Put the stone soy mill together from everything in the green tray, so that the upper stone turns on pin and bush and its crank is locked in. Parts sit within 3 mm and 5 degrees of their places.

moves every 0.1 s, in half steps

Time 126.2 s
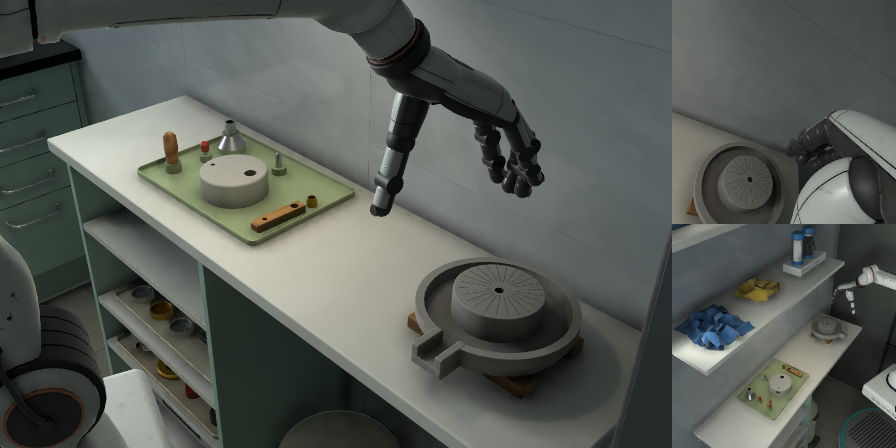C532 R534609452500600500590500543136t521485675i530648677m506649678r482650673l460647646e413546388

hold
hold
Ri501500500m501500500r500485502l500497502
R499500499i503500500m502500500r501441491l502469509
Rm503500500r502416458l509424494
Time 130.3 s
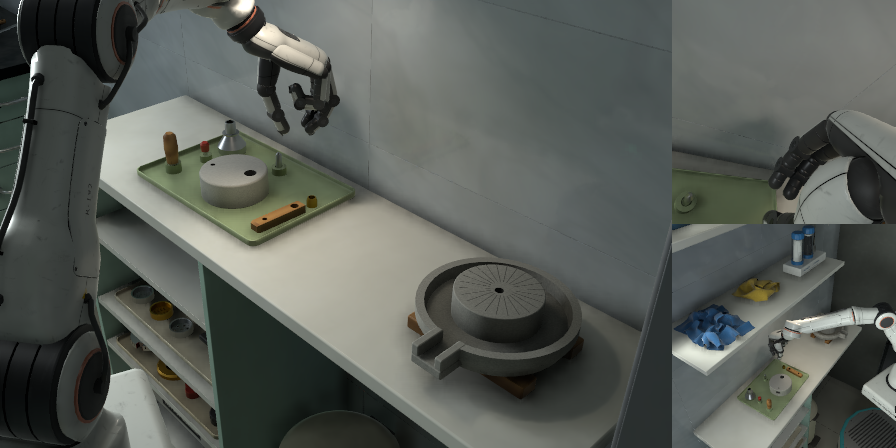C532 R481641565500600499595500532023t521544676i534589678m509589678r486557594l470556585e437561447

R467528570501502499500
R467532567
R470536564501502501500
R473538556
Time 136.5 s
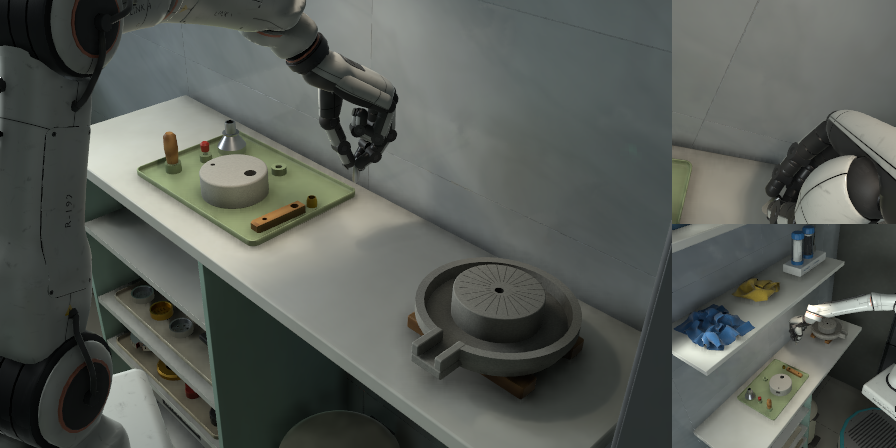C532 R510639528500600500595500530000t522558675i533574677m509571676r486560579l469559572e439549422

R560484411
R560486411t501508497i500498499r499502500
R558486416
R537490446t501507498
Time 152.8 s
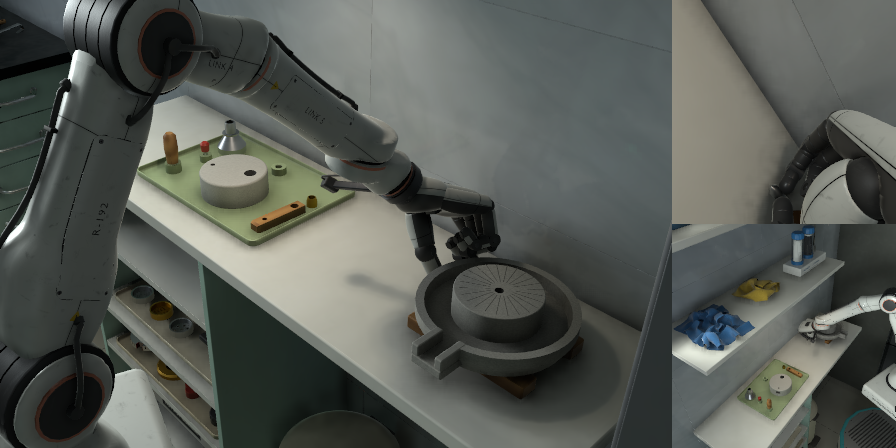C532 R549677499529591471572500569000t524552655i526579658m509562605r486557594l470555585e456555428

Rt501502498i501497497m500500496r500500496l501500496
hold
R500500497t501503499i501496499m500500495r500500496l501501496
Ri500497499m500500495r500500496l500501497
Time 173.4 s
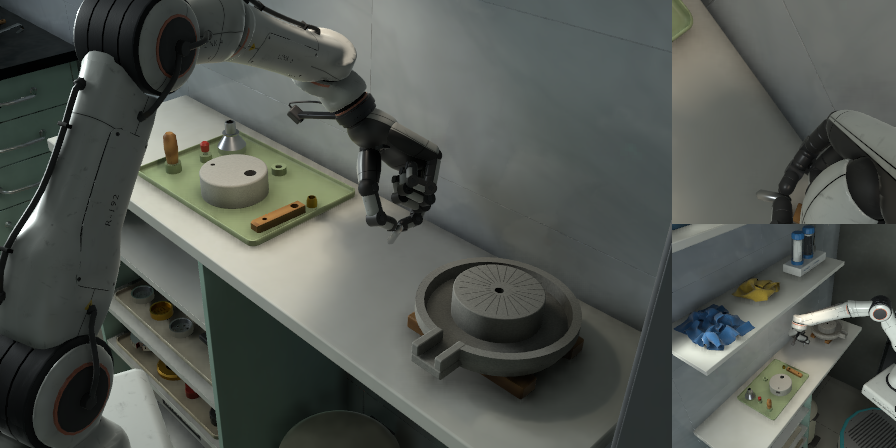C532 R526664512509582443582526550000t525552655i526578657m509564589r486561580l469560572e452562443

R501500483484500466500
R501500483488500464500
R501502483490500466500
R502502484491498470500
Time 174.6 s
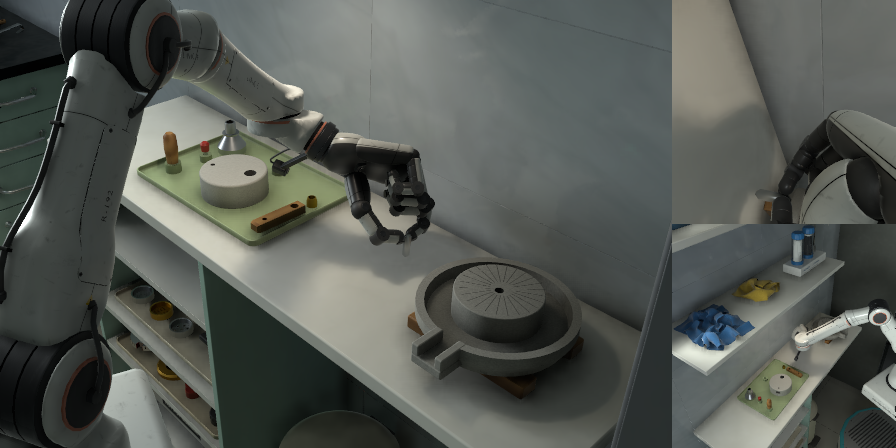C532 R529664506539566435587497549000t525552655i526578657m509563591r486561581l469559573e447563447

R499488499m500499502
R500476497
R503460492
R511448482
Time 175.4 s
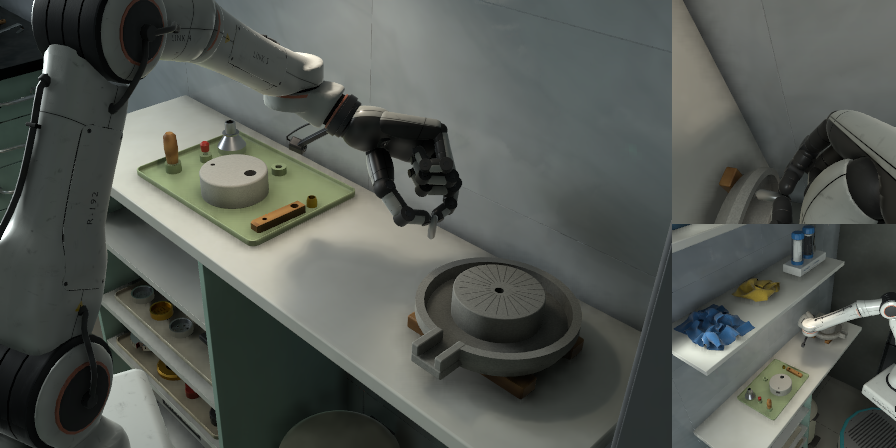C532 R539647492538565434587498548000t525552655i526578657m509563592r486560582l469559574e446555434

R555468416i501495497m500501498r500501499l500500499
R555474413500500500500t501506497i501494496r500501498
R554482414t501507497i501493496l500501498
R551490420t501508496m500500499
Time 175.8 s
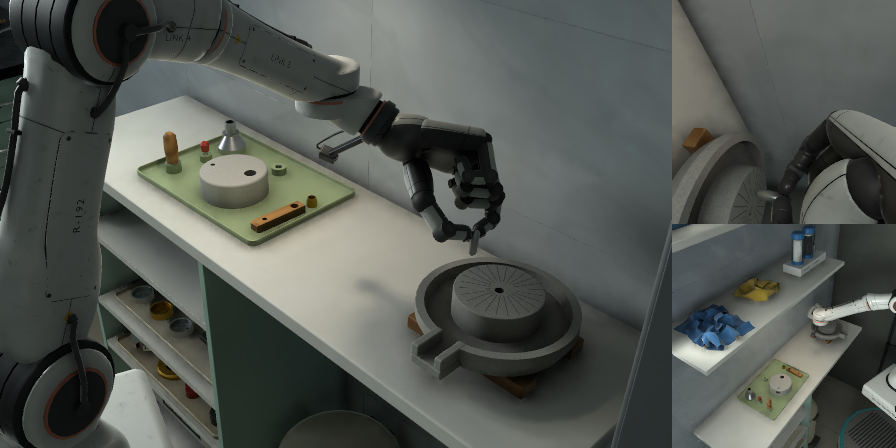C532 R550643476538565434588498548000t525552655i526578657m509564590r486561580l469559573e447551423

R542500433497500500500
R531508449
R521514470r500500499
R509516486
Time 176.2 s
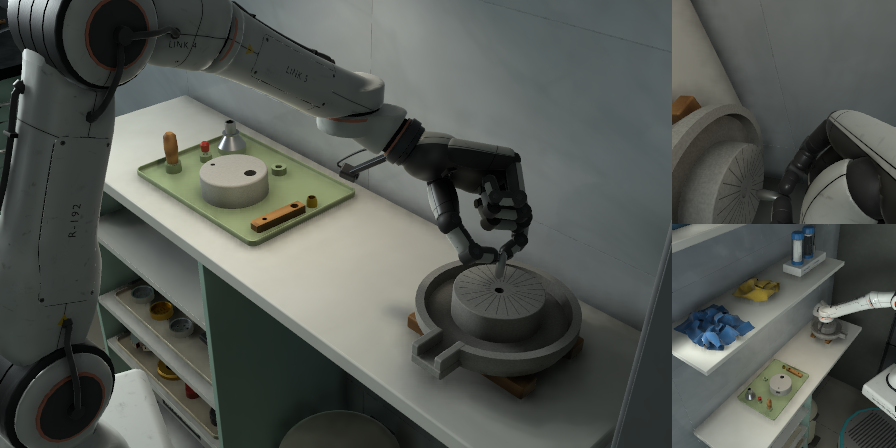C532 R557645465537565433588499548000t525552655i526578657m509564589r486561580l468559572e448550419

R500510494
Rt501506497i501495497
R499498499t501504498i501497498
Rm500500501r500500501l501499501
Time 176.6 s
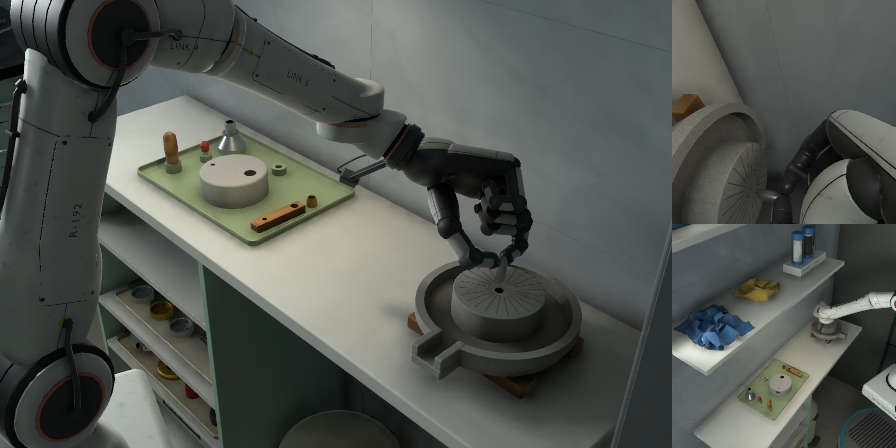C532 R557646464538564433588499548000t525552655i526578657m509564589r486561579l468559572e448550419

Rm500500502r500499502l501499502
hold
hold
R499502496
R500504494
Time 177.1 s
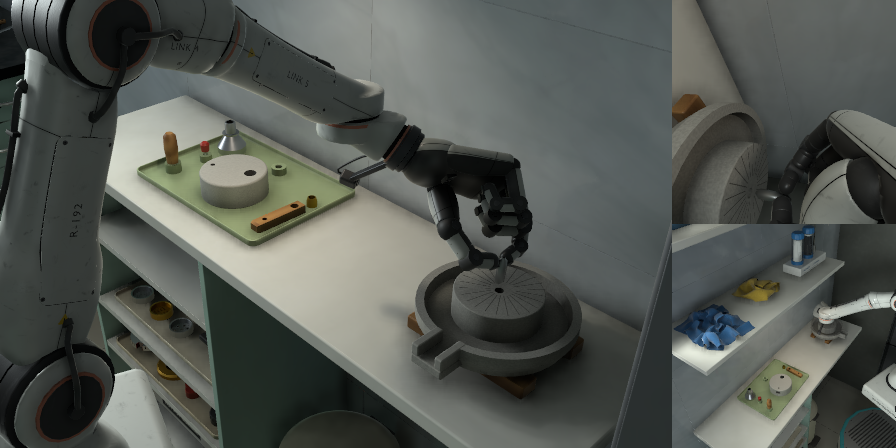C532 R557647464538564433588499548000t525552654i526578657m509564591r486560581l469558574e448550419

R500506494499498501500m500499501r499500501l501500501
R502506496
R500508497
R499508499
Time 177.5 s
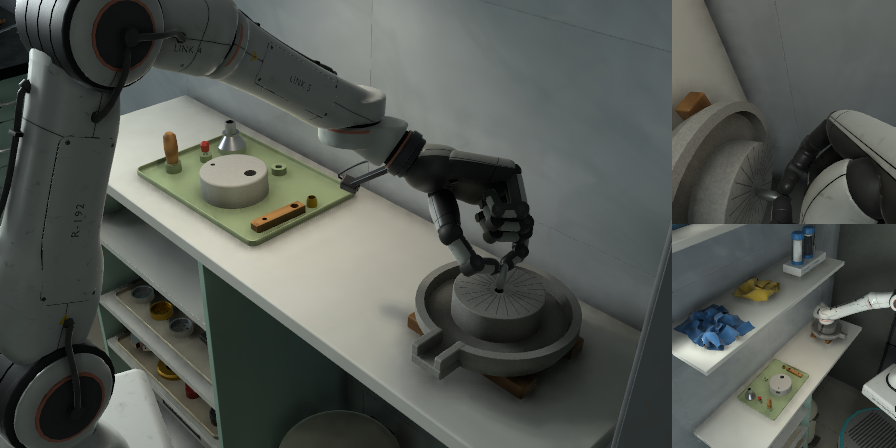C532 R558649464538564433587500549000t525552654i526578657m509563592r485560582l469558575e449550420

R499508499
R500508497
R499510496
R497510497
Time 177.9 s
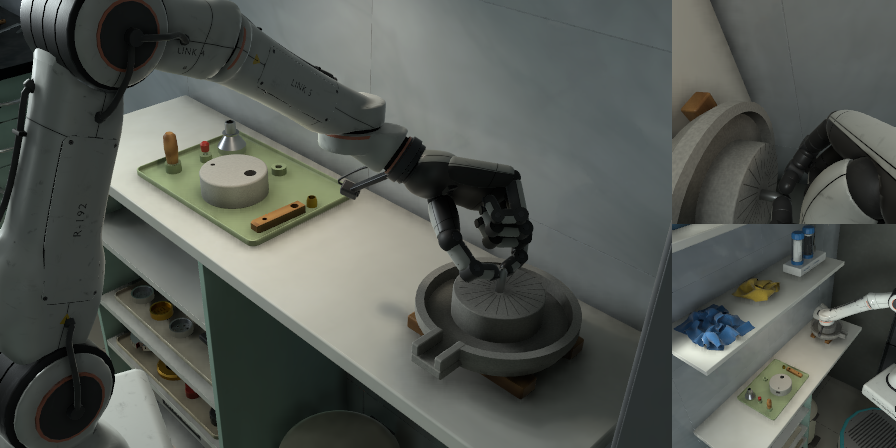C532 R558651464538564433587500549000t525552654i526578657m509563592r485560582l469558575e449551420

R499510499
R499508499
R499508499
R499508499
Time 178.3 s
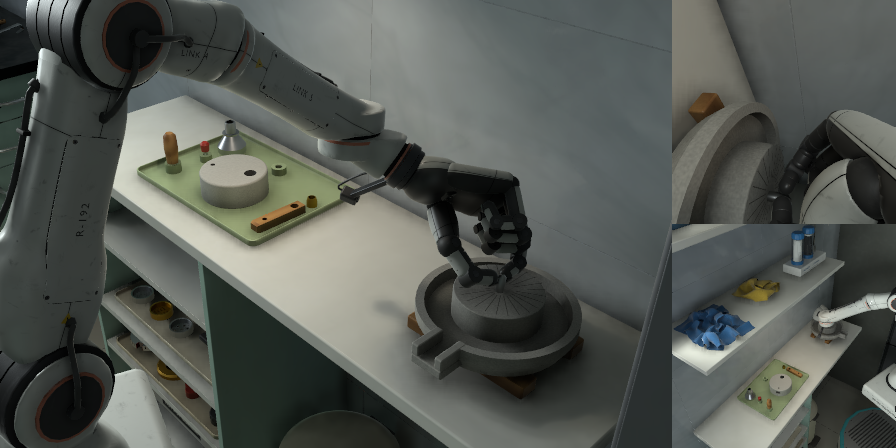C532 R558653464538564433587500549000t525552654i526578657m509563592r485560582l469558575e450551421

R500510497
R500508497
R499508499
R499498499t500505498i500496498r500500499
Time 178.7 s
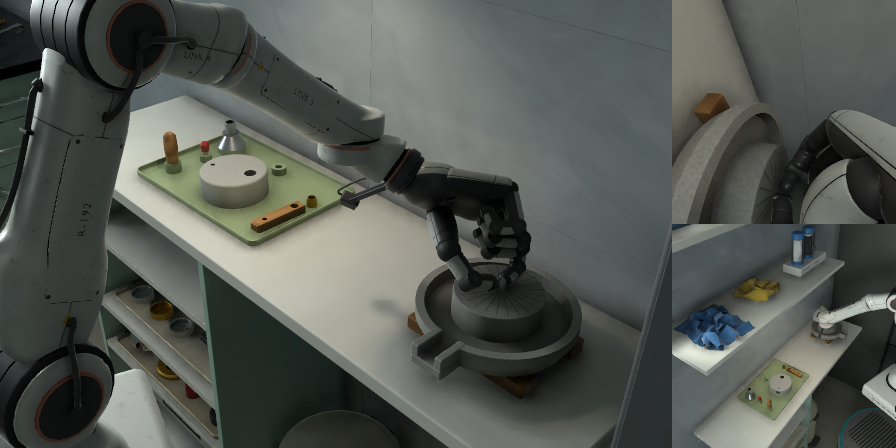C532 R558655464538564433587500549000t525552654i526578657m509563592r485560582l469558575e451552422

Rt501505498m500501499r500501498l500500499
Rm500501498l500501498
Rr500501498
Rm500500498
hold
Rt501503499i501497499
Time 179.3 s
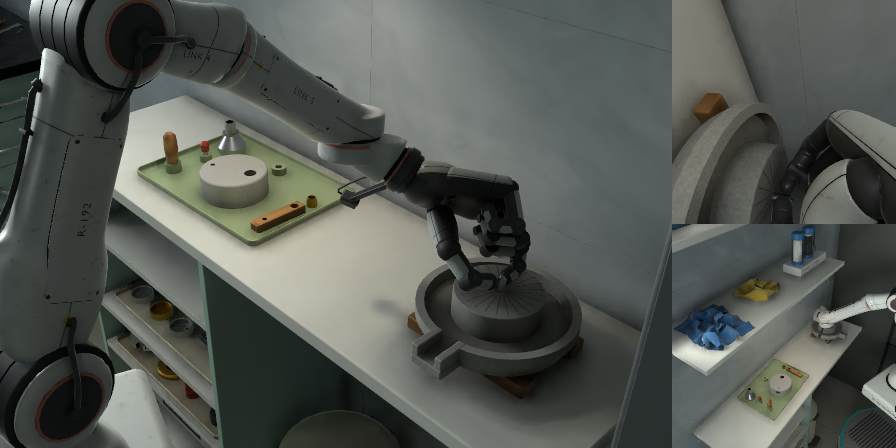C532 R558654464538564433587500549000t525552654i526578657m509564589r486561580l469559573e451552422

Rt500501500i500499500m500500501
Rt500499500i500501500
Rt500498500i500502500
Rt500497500i500503500
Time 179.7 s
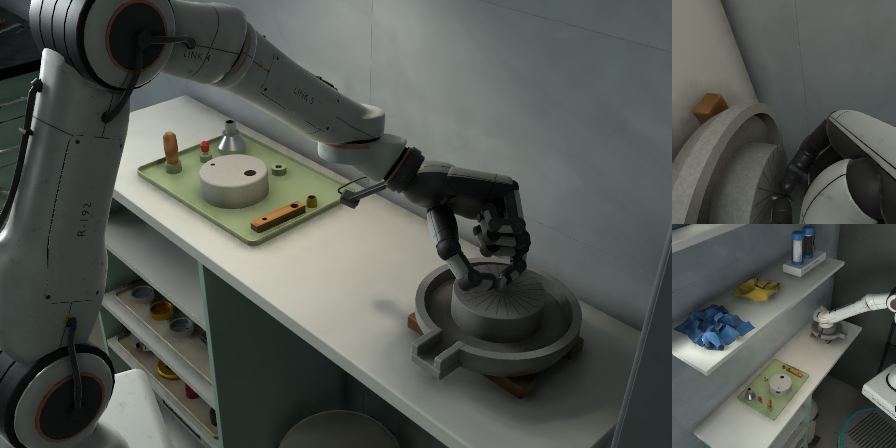C532 R558654464538564433587500549000t525551655i526579657m509563590r486561580l469559573e451552422

Rt500497500i499503500
Rt500495500i499507500m500499507r500497504l501497504
Rt499497500m500499508r500498504l500498504
Rm499500509r500497509l501498508
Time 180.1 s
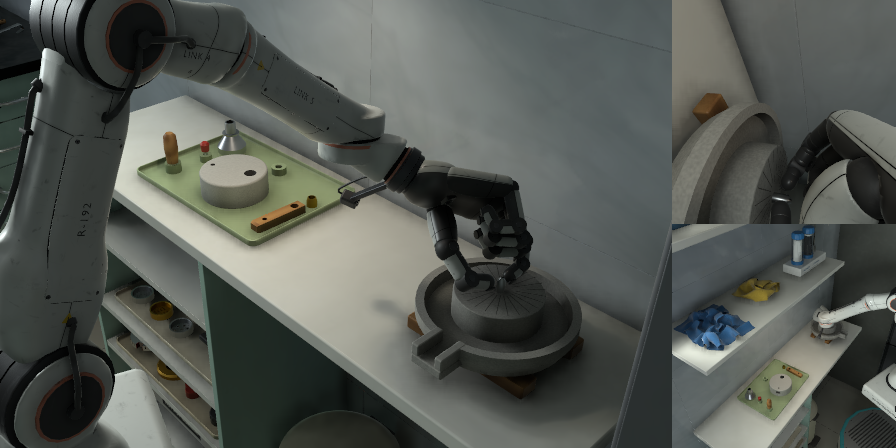C532 R558654464538564433587500549005t525547655i525585657m509563594r486559582l469557575e451552422

Rm499500508r500499507l501499506
Rm500498505r500500505l501500504
Rm500499504r500500503l501500502
R499494496m500500502r500500503l501500502
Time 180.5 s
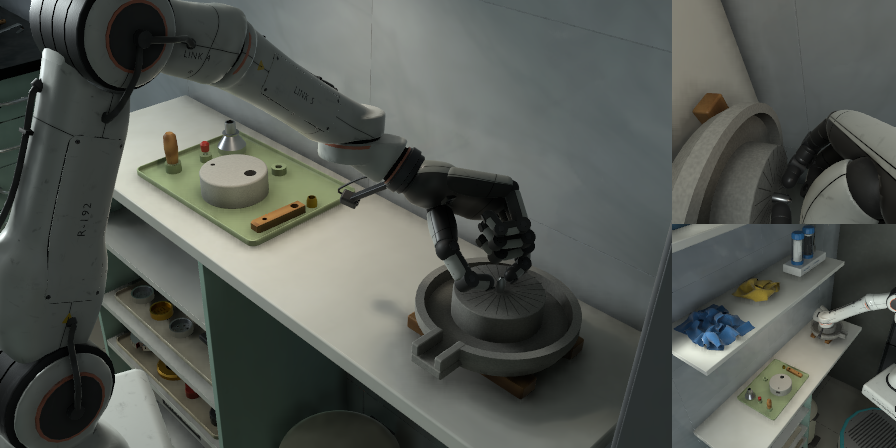C532 R558654464538564433587500549007t524546655i525587657m509561604r486558591l469556582e451552422

R499488496m500501502
R499480499r500500502l500499502
R499470499
R499466499
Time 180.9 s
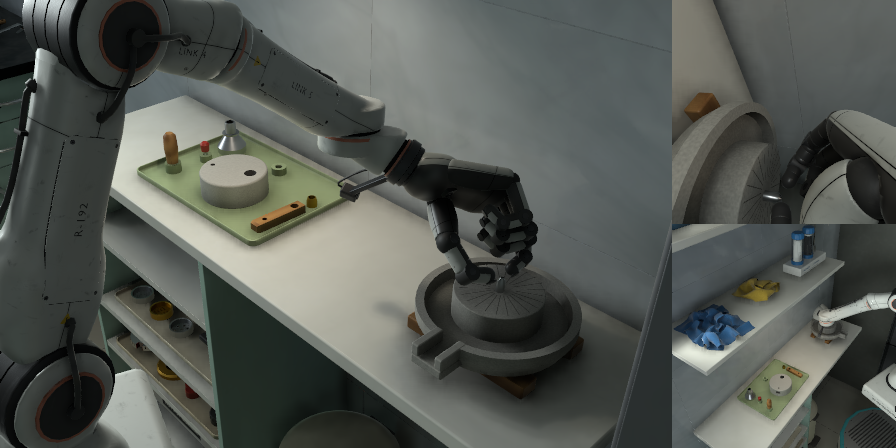C532 R558652464538564433587500549007t524546655i525587657m509562605r486558593l470556584e449551420

R499472499
R499482499
R500490497
hold
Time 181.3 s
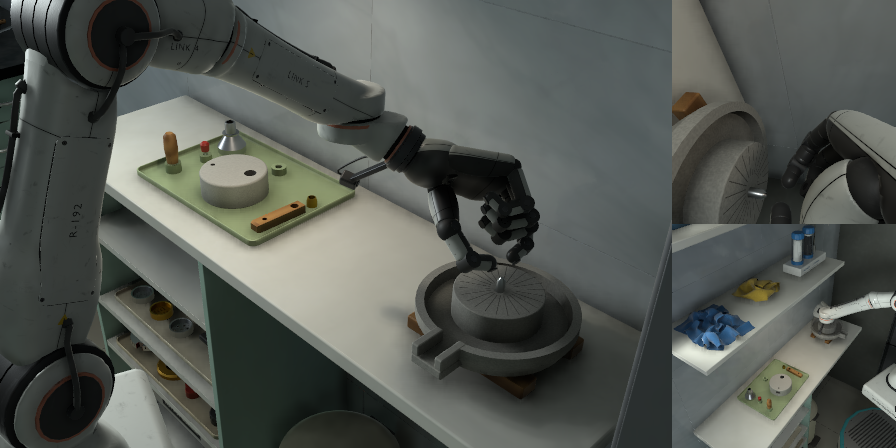C532 R558646464538564433587500549007t524546655i525587657m509562605r486557594l469555585e448550419

hold
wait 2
Rt500494508i499509510m499500510
Rt500477519i498529520m498510537
Rt501457522i502548520m498546564
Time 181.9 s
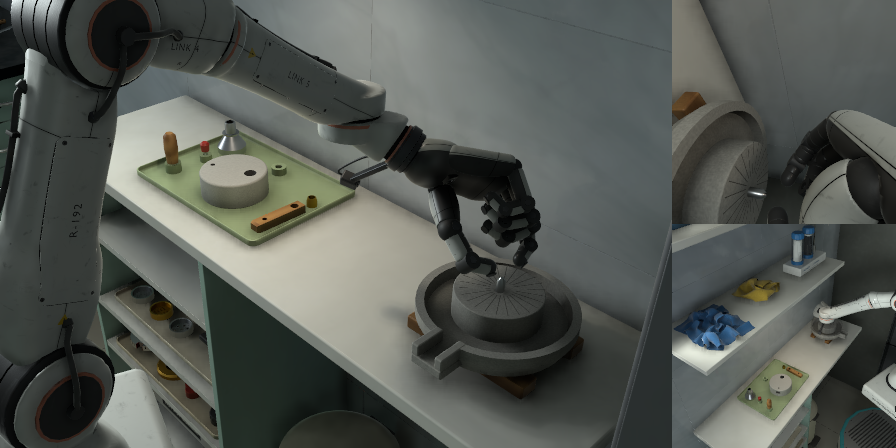C532 R558646464538564433587500549021t524538664i524600669m508562620r486557594l469555585e448550419

Rt499450512i506544509m499576558
Rt498463502i508525500m501568532
Rt497482497i507513497m502540506
Rt498493498m502519500
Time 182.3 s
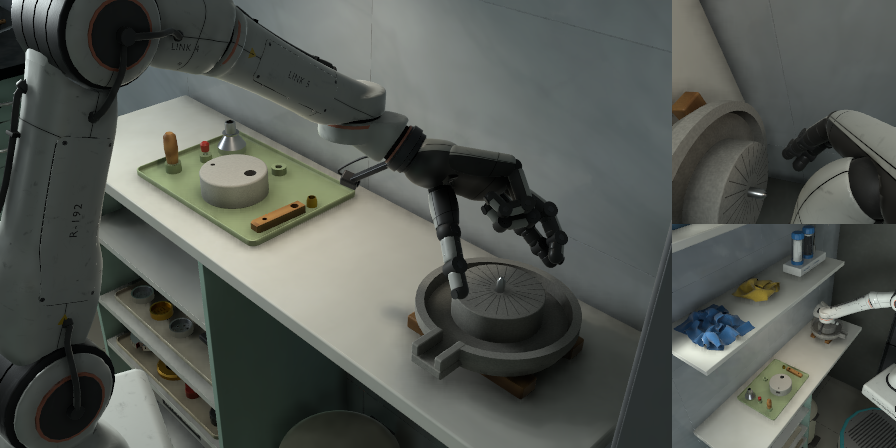C532 R558647464538564433587500549130t523488677i531643678m507636678r486557594l469555585e448550419

Rt499497499
hold
hold
hold
R499488499
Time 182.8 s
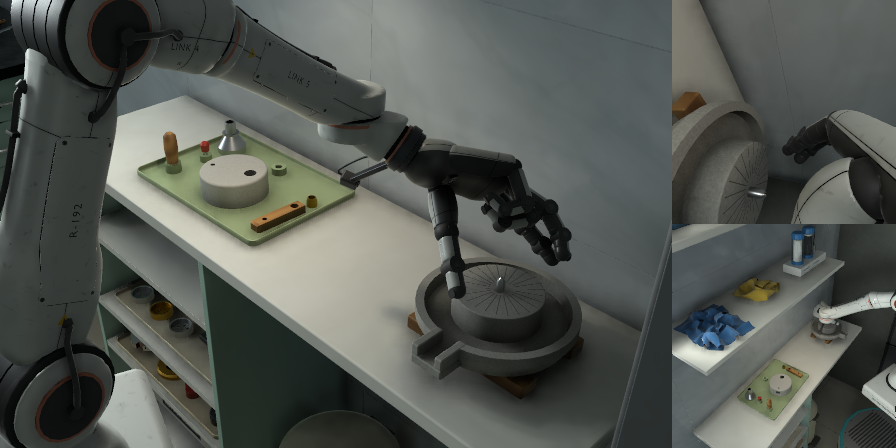C532 R558646464538564433587500549136t521484675i533649677m509649678r486557594l469555585e448550419

R497476500
R491466505
R484464515501502501500t500507501i500494501m500497500
R472468532504504502500t500513501i500488501m500491500
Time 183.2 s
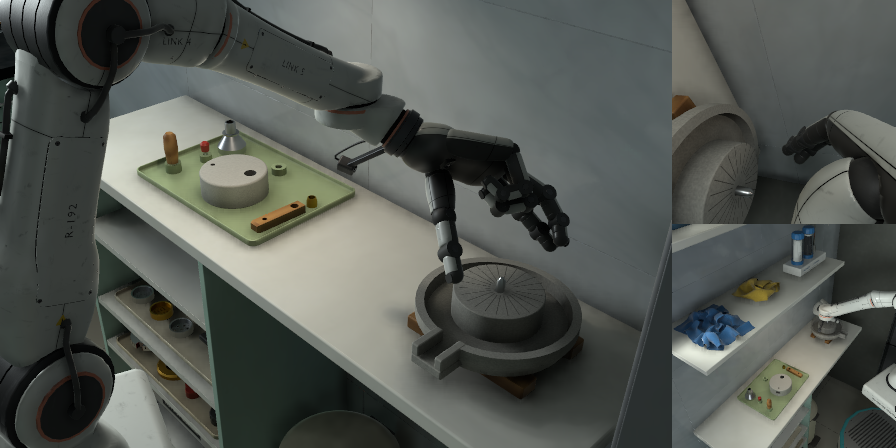C532 R556640466537564433587500549136t521486676i533647677m509649678r486557594l469555585e446549418

R460476548508504503500t500516501i500485501m500488500
R451484556513504505500t500513500i500488500m500488500
R449490559515504508500t500513500i500488500m500488500
R449496559517506506500t500514500i500489500m500488500
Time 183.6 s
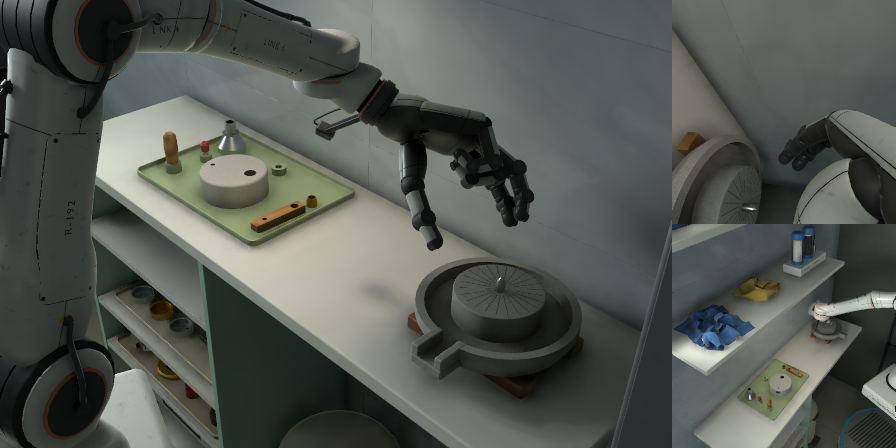C532 R546637478533571438589498546105t521505676i533629678m509633678r486557594l469555585e444549419

R451498559517506506500t500515500i500488500m500488500
R449500559518506508500t500512500i500488500m500488500
R450502558518506508500t500510500i500488500m500488500
R450506558518506508500t500509500i500488500m500488500
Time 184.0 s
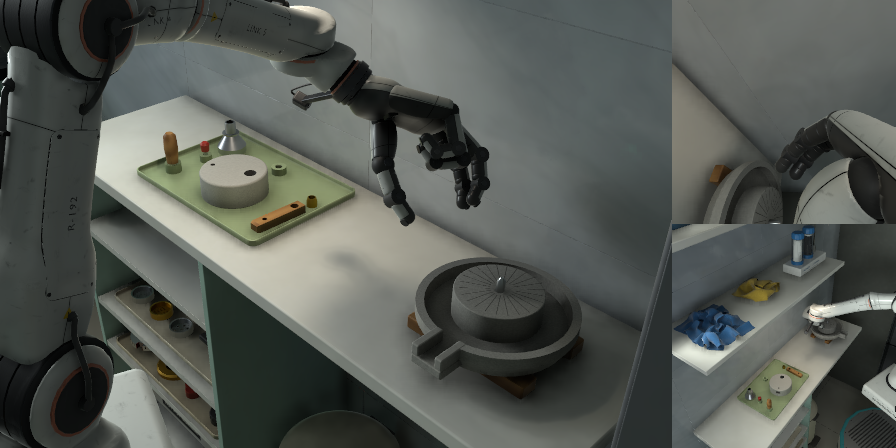C532 R536638490528579446590497543076t521520677i533615678m509620678r486557594l469555585e443550422

R450506558518506508500t500508500i500488500m500488500
R451506556518506508500t500508500i500488500m500488500
R451506556518506508500t500509500i500488500m500488500
R451508556518504508500t500509500i500488500m500488500
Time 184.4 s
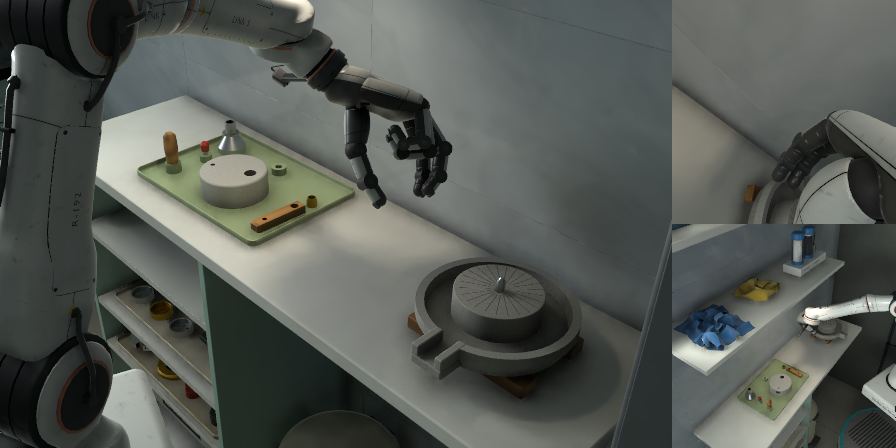C532 R524640506521588457593496537048t521531677i533598678m509602678r486557594l469555585e442551427

R451510556518504508500t500509500i500494500m500488500
R451510556518506508500t500509500i500495500m500495500
R450514558518506508500t500503500m500495500
R451514556518504508500t500504500
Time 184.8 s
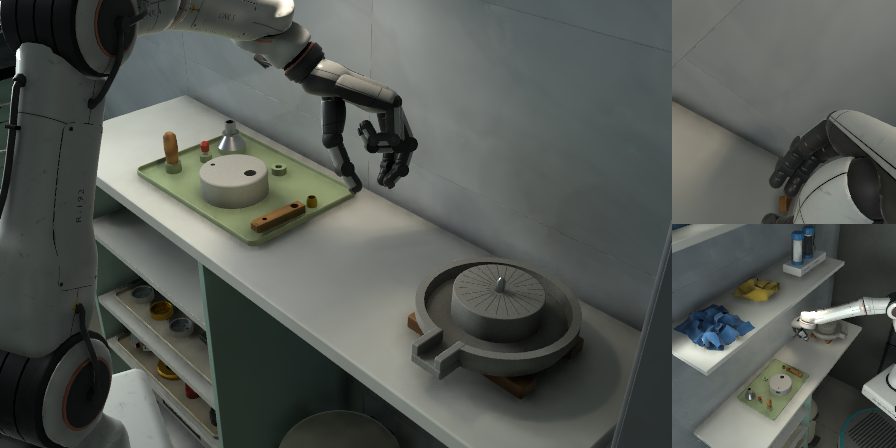C532 R513643520515593468594496533028t521541677i533590678m509592678r486557594l469555585e441553431

R451514556518504508500t500506499i500496499m500496499r500500499l501500499
R451514556518506508500t500502500i501500500m500499500r500499500l501500500
R450516555518506508500i500501500
R452520554518506508500r500500501
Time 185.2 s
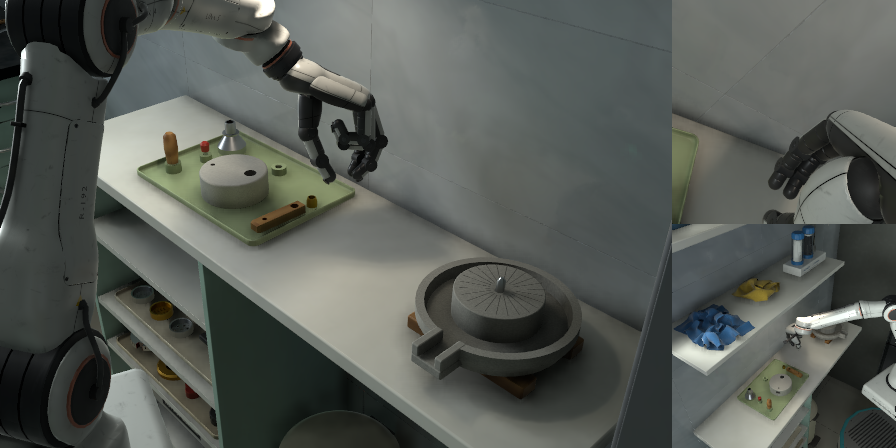C532 R503647532509597478596497529022t522545676i534588678m509589678r486557593l470555584e439555436

R452520554520504506500
R454524554520504506500
R453526552518506508500
R454532551517504506500
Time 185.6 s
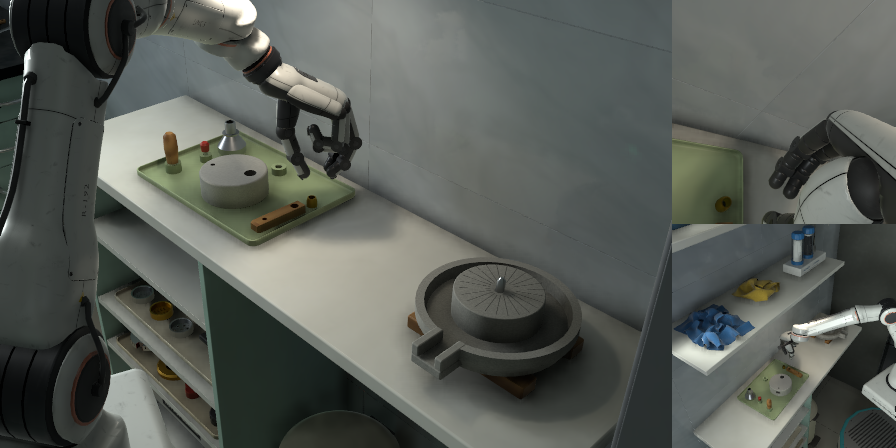C532 R491653546503600492597499524025t521543677i533590678m509589678r486557594l470555585e438558442

R459534550514502506500
R469540534510502505500
R481542521
R491536508
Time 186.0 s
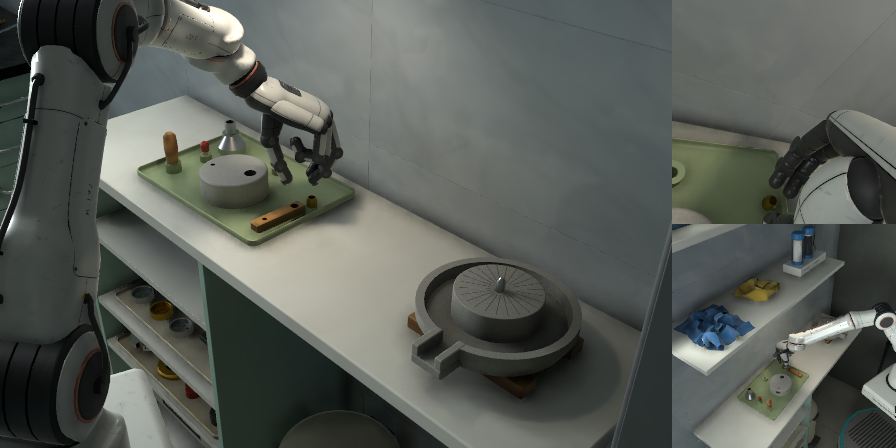C532 R484661555501600498597500523025t521543677i533590678m509589678r486557594l470555585e437562447

R497526500
hold
R500500497
R500498497
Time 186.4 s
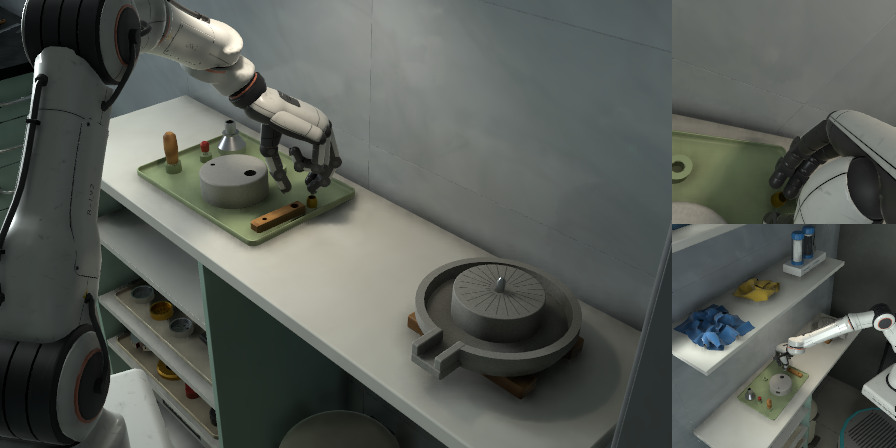C532 R483665556500600499597500523025t521543677i533590678m509589678r486557594l470555585e437563449

hold
R500498497
hold
R500498497
R499502496
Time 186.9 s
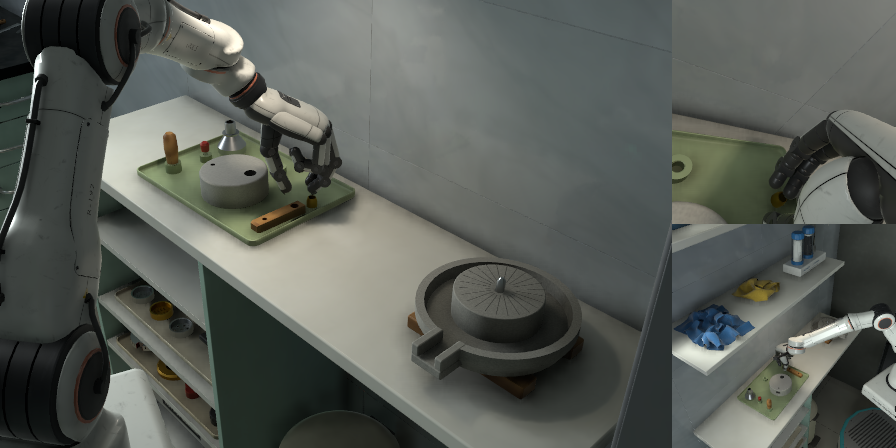C532 R483666555500600499597500523025t521543677i533590678m509589678r486557594l470555585e437563449

R499504496503500500500
R499504496
R499502496
R499504499
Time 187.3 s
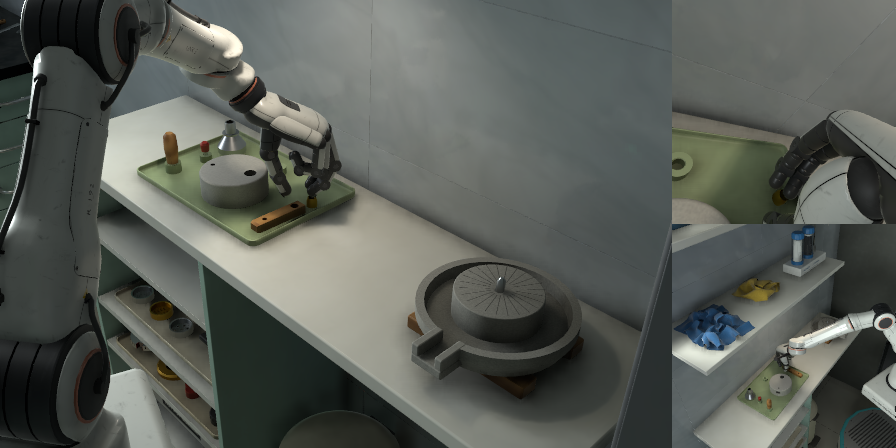C532 R483667555500600500597500523025t521543677i533590678m509589678r486557594l470555585e437562448

R499506499
R500506497
R500498497
Rm500501501
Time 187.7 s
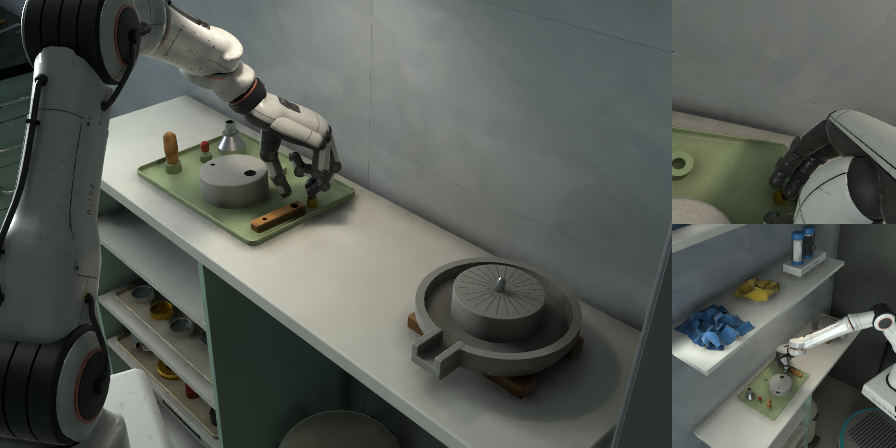C532 R483667555501600500597499523025t521543677i533590678m509589678r486557594l470555585e437563448

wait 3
Rm500501500
R499498499
R496500504
R493500510
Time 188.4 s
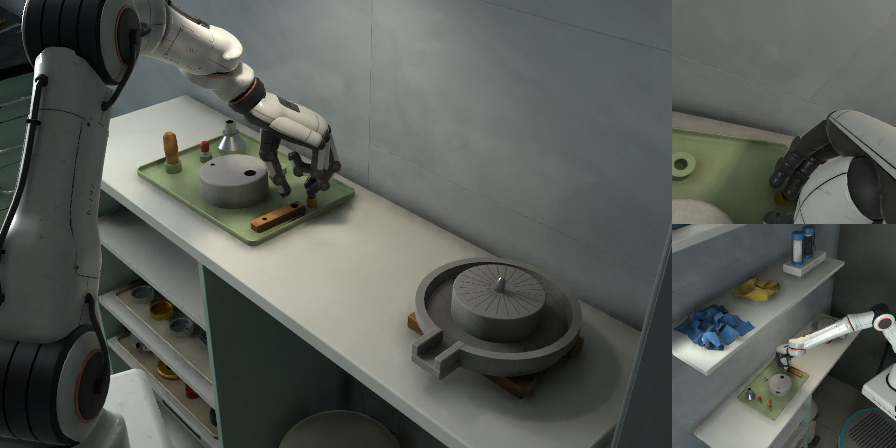C532 R483668556500600500597500523025t521543677i533590678m509589678r486557594l470555585e437563449

R491500514
R490502515
R490502512m501501501
R491502508
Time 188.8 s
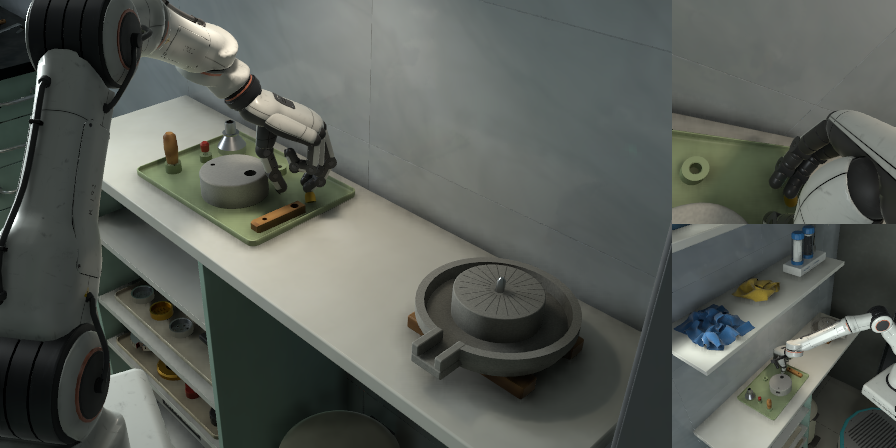C532 R481668559501600500597499523025t521543677i533590678m509590678r486557594l470555585e436565451

R496500504
hold
hold
R500496497m499500500
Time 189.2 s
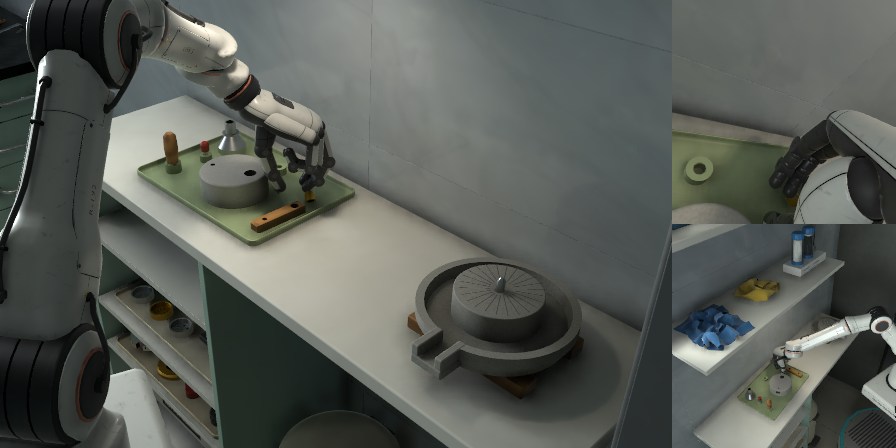C532 R480668560500600500597500523025t521543677i533590678m510590678r486557594l470555585e436565452

R500490497
R500484497
R503476497m500499500
R506474495
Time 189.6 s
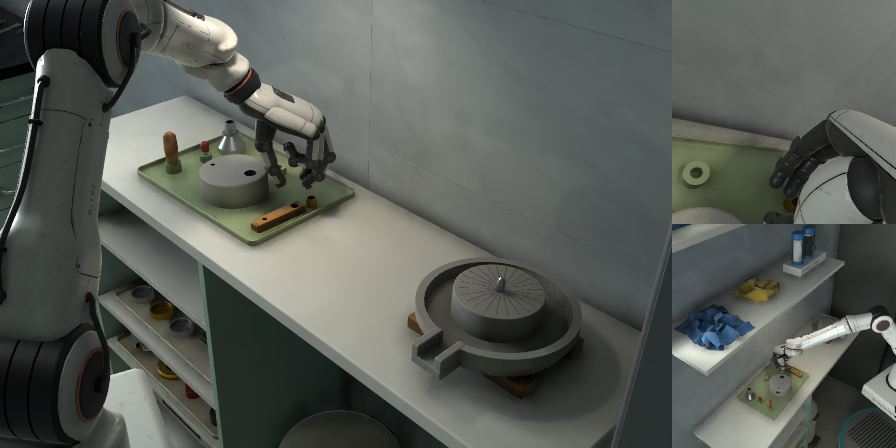C532 R481664560500600500597500523025t521543677i533590678m509590678r486557594l470555585e436564451

R516480491
R527490488
R527502488
R517512489
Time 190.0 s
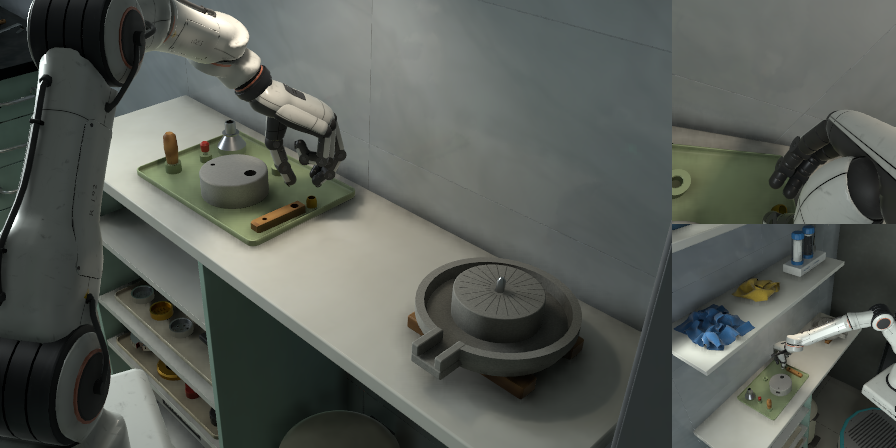C532 R486664558500600500597500523025t521543677i533590678m509590678r486557594l470555585e438563449

R507518493
R503516497
R500508497
hold
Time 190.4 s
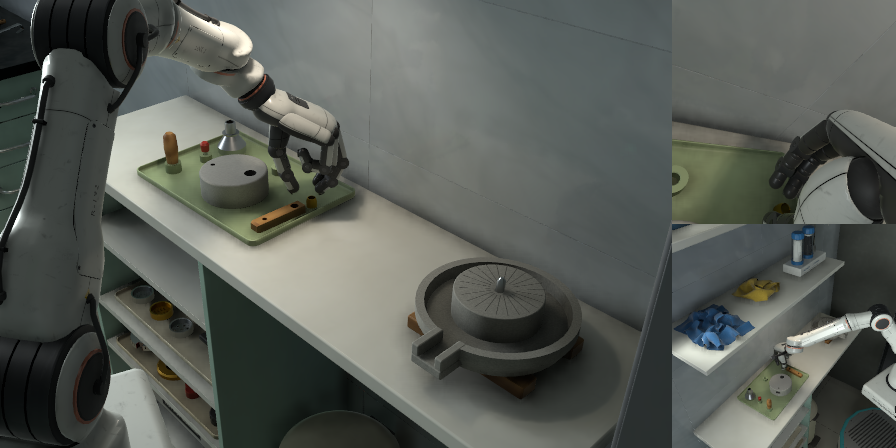C532 R486667558500600500597500523025t521543677i533590678m509590678r486557594l470555585e438564450

hold
R499498499
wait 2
R500490497
R500482497
